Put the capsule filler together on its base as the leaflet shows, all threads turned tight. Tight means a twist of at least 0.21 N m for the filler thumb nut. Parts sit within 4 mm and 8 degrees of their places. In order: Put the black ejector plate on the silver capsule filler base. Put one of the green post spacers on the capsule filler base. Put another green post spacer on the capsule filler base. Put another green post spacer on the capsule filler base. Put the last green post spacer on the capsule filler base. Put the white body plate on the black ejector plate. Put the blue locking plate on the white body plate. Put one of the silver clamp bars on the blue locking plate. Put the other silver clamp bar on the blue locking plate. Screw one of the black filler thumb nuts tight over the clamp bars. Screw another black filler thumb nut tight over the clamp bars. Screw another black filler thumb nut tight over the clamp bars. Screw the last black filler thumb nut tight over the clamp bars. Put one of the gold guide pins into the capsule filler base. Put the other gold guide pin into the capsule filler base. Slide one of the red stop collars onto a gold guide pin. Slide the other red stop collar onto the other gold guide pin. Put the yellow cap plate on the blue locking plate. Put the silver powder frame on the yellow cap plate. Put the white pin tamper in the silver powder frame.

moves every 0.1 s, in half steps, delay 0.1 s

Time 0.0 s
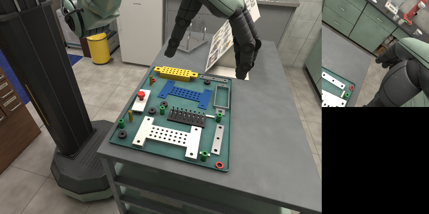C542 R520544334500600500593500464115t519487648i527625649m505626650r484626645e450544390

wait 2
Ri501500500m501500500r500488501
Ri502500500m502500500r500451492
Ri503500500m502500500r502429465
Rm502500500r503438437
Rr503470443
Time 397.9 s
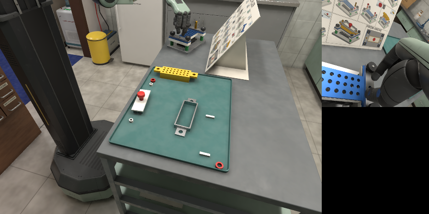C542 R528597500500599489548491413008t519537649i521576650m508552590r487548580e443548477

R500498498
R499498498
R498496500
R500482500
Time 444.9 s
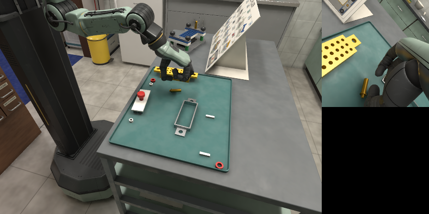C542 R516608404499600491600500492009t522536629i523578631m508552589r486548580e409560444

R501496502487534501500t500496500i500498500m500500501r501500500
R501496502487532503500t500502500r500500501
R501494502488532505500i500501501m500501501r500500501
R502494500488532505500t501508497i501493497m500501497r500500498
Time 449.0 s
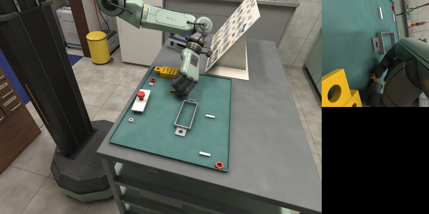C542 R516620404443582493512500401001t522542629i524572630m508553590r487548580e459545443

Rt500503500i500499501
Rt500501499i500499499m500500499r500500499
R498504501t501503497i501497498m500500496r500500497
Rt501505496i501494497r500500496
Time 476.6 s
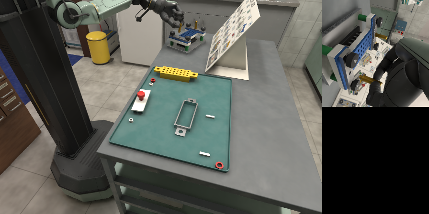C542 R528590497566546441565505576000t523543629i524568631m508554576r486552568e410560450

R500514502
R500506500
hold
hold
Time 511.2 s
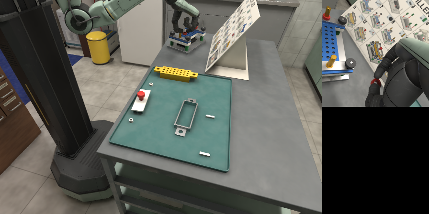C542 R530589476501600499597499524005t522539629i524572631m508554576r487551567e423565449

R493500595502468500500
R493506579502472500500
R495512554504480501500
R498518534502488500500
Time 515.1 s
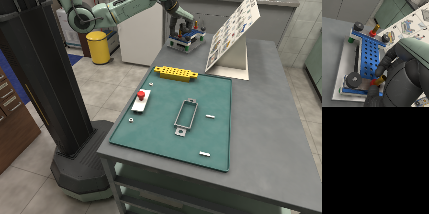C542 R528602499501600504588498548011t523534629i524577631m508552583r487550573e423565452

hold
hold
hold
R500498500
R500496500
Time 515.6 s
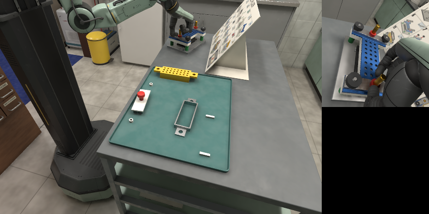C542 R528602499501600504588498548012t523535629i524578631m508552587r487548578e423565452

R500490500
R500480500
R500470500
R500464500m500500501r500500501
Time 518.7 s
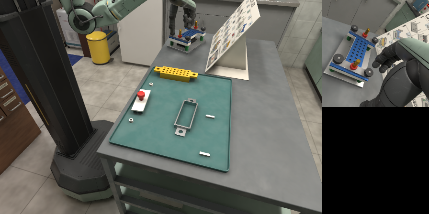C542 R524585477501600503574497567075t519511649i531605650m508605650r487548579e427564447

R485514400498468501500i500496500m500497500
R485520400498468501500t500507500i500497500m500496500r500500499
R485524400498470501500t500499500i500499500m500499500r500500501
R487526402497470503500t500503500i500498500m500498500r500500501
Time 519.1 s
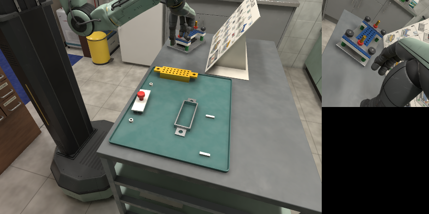C542 R521588455501600502555498583066t519514649i531599650m508599650r487548579e430564441

R488528406495470503500t500498500i501500500m500501500r500500501
R489528417496474501500i500499500
R489528434498480501500i500501500
R493528453498486501500
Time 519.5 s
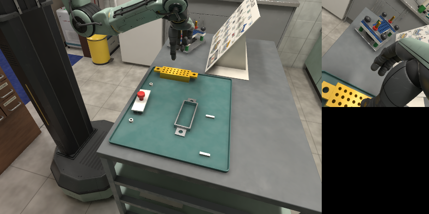C542 R518594435500600501536499593064t519515649i531598650m508598650r487548580e435562434

R495526470498490500500
R497518485
hold
hold
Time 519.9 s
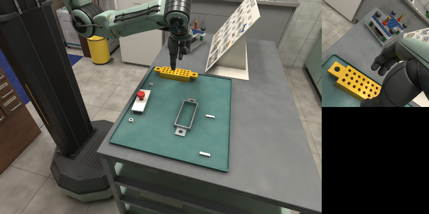C542 R517599427500600501529499596065t519514649i531599650m508598650r487548580e437561431

R500502502
R502520509
R505538514500498502500
R504550515
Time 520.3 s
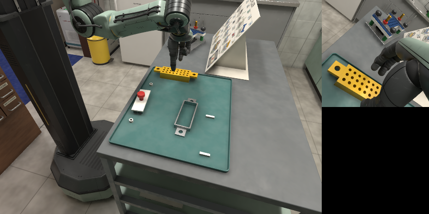C542 R517601428500600500529500596065t519514649i531599650m508598650r487548580e437561432

R504552515498500500500
R502544511
R501530506
R500516502
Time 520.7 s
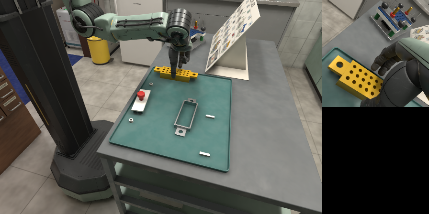C542 R518611431499600499528501596065t519514649i531599650m508598650r487548580e436561433

hold
hold
hold
Rt500504500i500497500m500496500
Rt500505500i500495500m500495500
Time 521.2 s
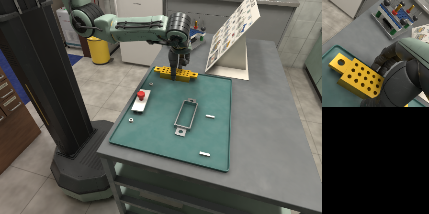C542 R518613431500600499528501596065t519514649i531599650m508598650r487548580e435561434

Rm500495500
Rt500504500i500495500m500495500
Rt500504500i500495500m500495500
Rt500504500i500495500m500495500
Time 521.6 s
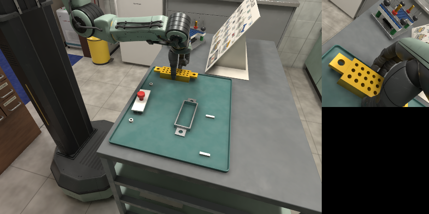C542 R518613431500600499528501596054t520519649i531593650m508592650r487548580e435561434

Rt500499500i500495500m500499500
Rt500503500i500498500m500498500
Rt501511498i500496499m500495498r500500497
Rt501519497i499493499m500492498r500500496
R502492500t501521496i499492498m499491497
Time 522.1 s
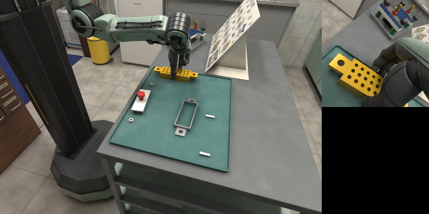C542 R518613431500600499528501596050t520520649i531589650m508589650r487548579e435561434

R501480502500502500500t501520496i499490498m499489497r500500496
R504466509500506500500i499489498
R504458519500512500500r500500497
R507456531500520500500r500501497
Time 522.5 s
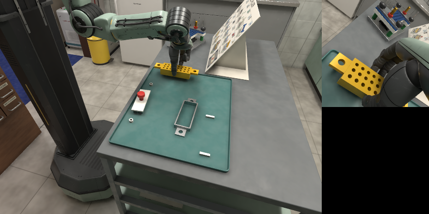C542 R519608433500600499531501595049t519521648i531589650m508589650r487548574e435562434

R509460539500526500500
R513462546500530500500r500501497
R514462551500534500500
R514460553500538498500r500501497
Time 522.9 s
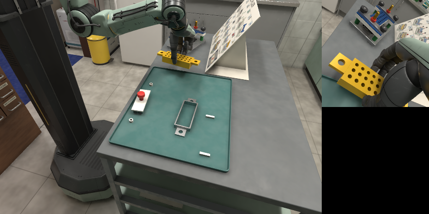C542 R521600442499600499550502586049t519521648i531589650m508589650r487549571e432563437

R514460555502538499500
R514462555502536500500
R515462555500536500500r500502499
R515464555500538498500
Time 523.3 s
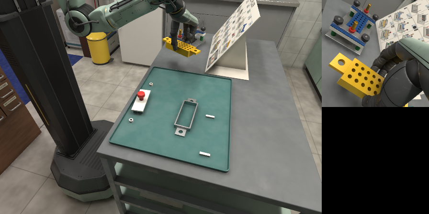C542 R524591454498600499573502569049t519521648i531589650m508589650r487550568e428564442

R514464555500538498500
R514464555500536500500
R515466555500536500500
R516468553500536498500
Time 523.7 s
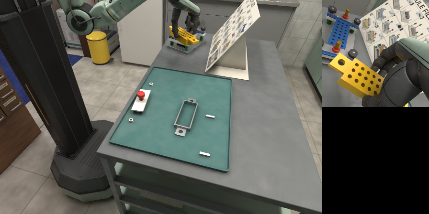C542 R527584466498600499589502545049t519521648i531589650m508589650r487552568e427565446

R514468555500536498500
R514472555502536500500
R514480555502536500500
R515488555500536498500
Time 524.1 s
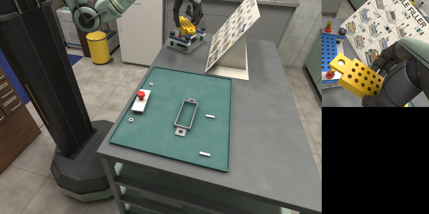C542 R531578478499600500598501518049t519521648i531589650m508589650r487552568e430564451

R514496555500536500500
R514502555500538500500
R514506555500538500500
R515504555500536500500
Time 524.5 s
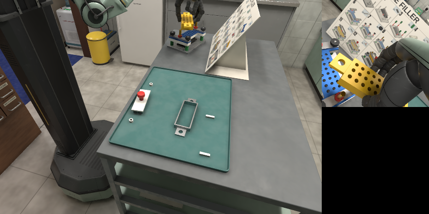C542 R534578490499600501599501489049t519521648i531589650m508589650r487552568e434562458

R516506553500536500500
R514508553500536500500
R514508555500536500500
R512506552500534500500
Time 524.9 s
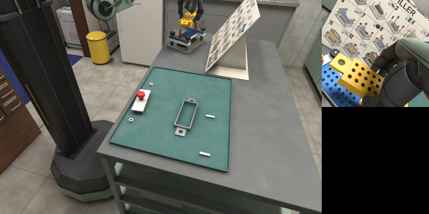C542 R537579502499600501592501462049t519521648i531589650m508589650r487552568e441558467

R512508546500532498500
R511514538500526498500
R509524531500520500500
R505530520500514500500
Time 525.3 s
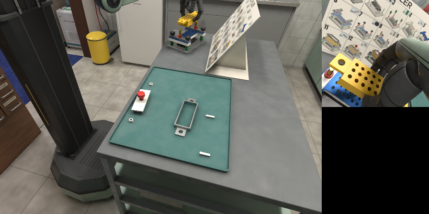C542 R540583512500600501582501442049t519521648i531589650m508589650r487552568e447553476

R502532511500506500500
R499524504502502500500
hold
hold
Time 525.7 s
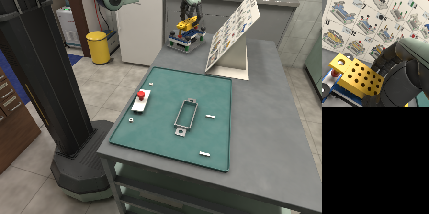C542 R540589514499600501578502438049t519521648i531589650m508589650r487552568e448552478

hold
hold
R500502498498500500500
R503506497
R501508496498500500500
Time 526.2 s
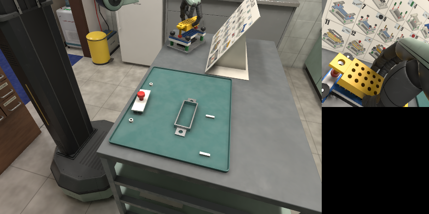C542 R541589514499600501579501438049t519521648i531589650m508589650r487552568e448552478

R500508498
R500508500
R500508500
R498508500
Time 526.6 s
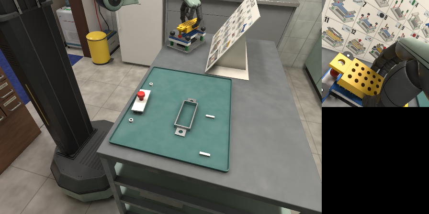C542 R541591514499600500579500438049t519521648i531589650m508589650r487552568e448552478

R498506500
hold
R500500500
hold
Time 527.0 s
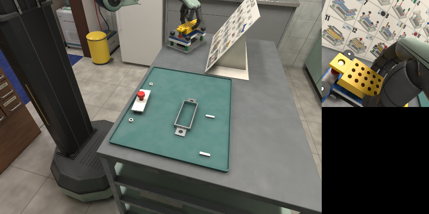C542 R541593514499600500579500438049t520521648i531589650m508589650r487552568e447552478

hold
R500512500
R500526500
R498528500
R498520500t500520497
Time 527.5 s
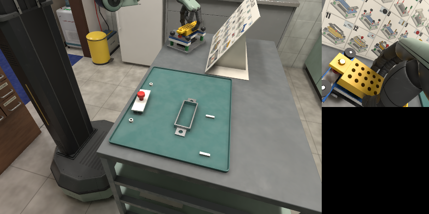C542 R541596514499600500579500438049t520521648i531589650m508589650r487552568e447552478

hold
hold
R500500498
hold
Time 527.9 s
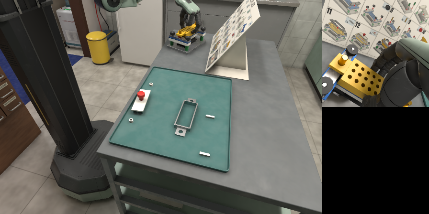C542 R541599514500600500579500438049t519521649i531589650m508589650r487552568e447553477

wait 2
Rt500510499i500495500m500495499
Rt500501500i500499500m500499500
Rt500499500i500501500m500501500
hold
Rt500500499i500501500m500501500
Rt500499500i500501500m500501500
Rt500496500i500506500m500506500r500500501
Rt500493500i500508500m500508500r500498505
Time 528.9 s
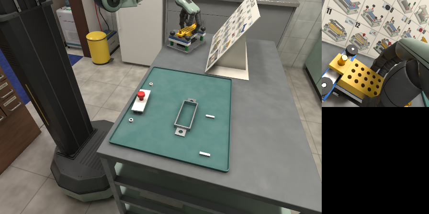C542 R541599514500600500579500438054t519518648i531591650m508591650r487552568e447553477

Rt500496500r500499506
Rt501498500r500499506
Rt501501500r500499506
Rr500498505
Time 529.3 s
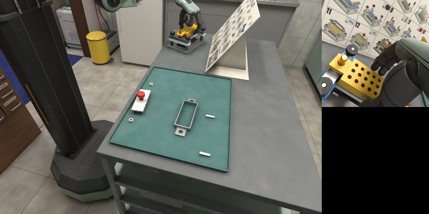C542 R541599513500600500579500438066t519513649i531598650m508598650r487551574e447553477

Rr500498504
R500498500
Rr500500502
R500498500r500500501
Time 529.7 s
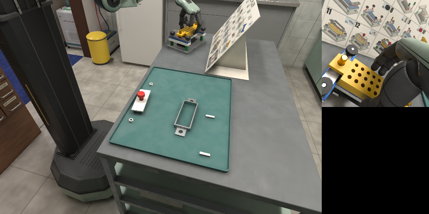C542 R541598514500600500579500438065t520514648i531598650m508598650r487548579e447553477

R500490500
R500476500
R498464491
R495454476
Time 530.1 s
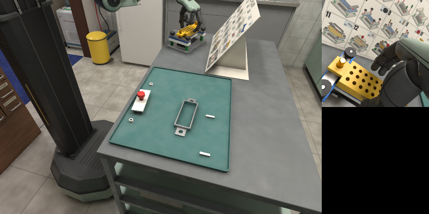C542 R541595513500600500579500438065t520514648i531598650m508598650r487549580e447553477

R495452453500498500500
R493454428500496502500
R489460409500494502500
R488470398500494500500
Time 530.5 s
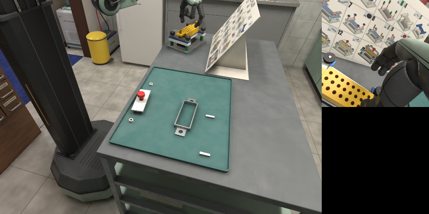C542 R539585501499600500580501440065t520514648i531598650m508598650r487549580e445555473

R487482392498494500500
R488492390498494500500
R488500390500492502500
R488502390500492502500
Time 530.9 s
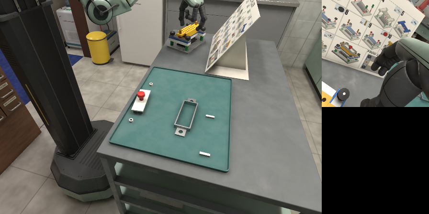C542 R536581478500600500583501444065t520514648i531598650m508598650r487549580e439560461

R488502390498494500500
R488504390498494500500
R486506390498494500500
R487508392498494500500
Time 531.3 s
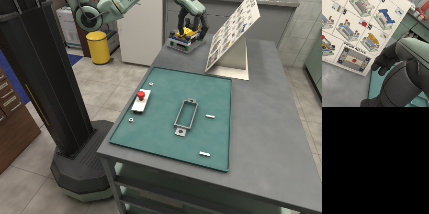C542 R534582453499600500586501449065t520514648i531598650m508598650r487549580e431563451

R487510392498494500500
R488512390498494500500
R486514390498494500500
R487516392499494498500
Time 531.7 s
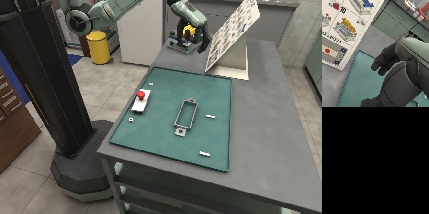C542 R531584429499600500589501454065t520514648i531598650m508598650r487549580e426565445

R487518392499494498500
R487518392498494500500
R487520392500494500500
R487522392500494500500
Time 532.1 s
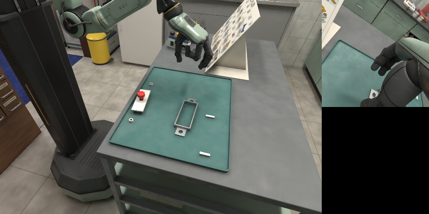C542 R528588405500600500591500459065t520514648i531598650m508598650r487549580e424565440

R489522394498496500500
R489522394498496500500
R489522403498494500500
R491522420
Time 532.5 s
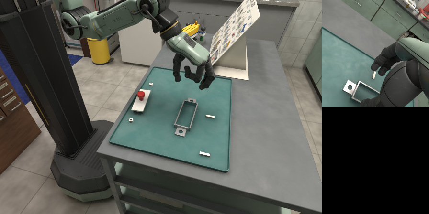C542 R525593382500600501593501463065t520514648i531598650m508598650r487549580e427564433

R492522440498498500500
R495524462498498500500
R496520481
hold
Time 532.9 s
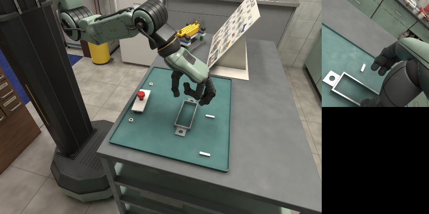C542 R524599370500600500594500465065t520514648i531598650m508598650r487549580e429562428

hold
hold
hold
R500514500
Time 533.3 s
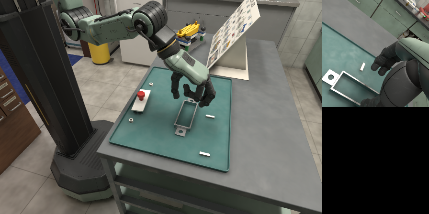C542 R524599369500600500594500465065t520514648i531598650m508598650r487549580e428562428

R500532500500498500500
R500548502
R500554502
R500552500
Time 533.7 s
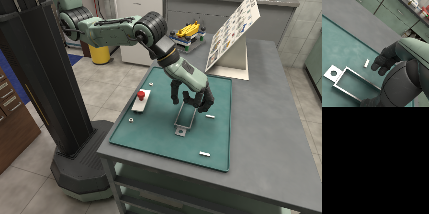C542 R524607370500600500594500466065t520514648i531598650m508598650r487549580e428563428

R500544500
R500534500
R500522500
R500510500
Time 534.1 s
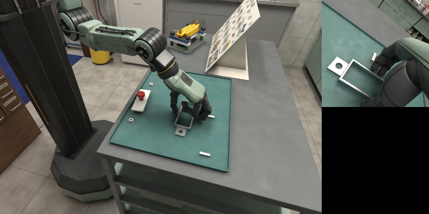C542 R524616370500600500594500466065t520514648i531598650m508598650r487549580e427563429

R500502500500498500500
hold
R500502500500500500500
hold
Rt500502500i500498500m500498500
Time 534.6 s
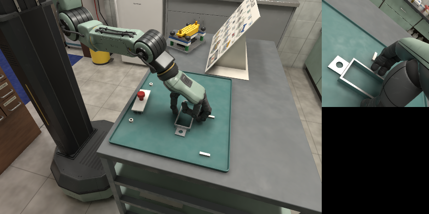C542 R524616369500600500594500466065t520514648i531598650m508598650r487549580e427563429

Rt500505500i500495500m500495500
hold
Rt500505500i500495500m500495500
Rt500504500i500495500m500495500
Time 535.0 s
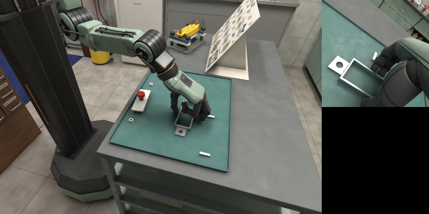C542 R524616369500600500594500466058t520517649i531595650m508594650r487549580e427563429

Rt500504500i500495500m500495500
Rt500504500i500495500m500495500
Rt500499500i500495500m501500500
Ri500495500m500501500
Rt500505499i500498499m500498499
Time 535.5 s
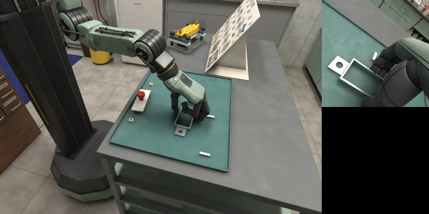C542 R524616369500600500594500466052t520518649i531589650m508590650r487549580e427563429

Rt501514499i499495499m500494499r500500497
Rt501521497i499493499m500490498r500500496
R500500502t501520497i499491499
R501488504t501520496i499489498m499489497r500500497
R502476509r500500497
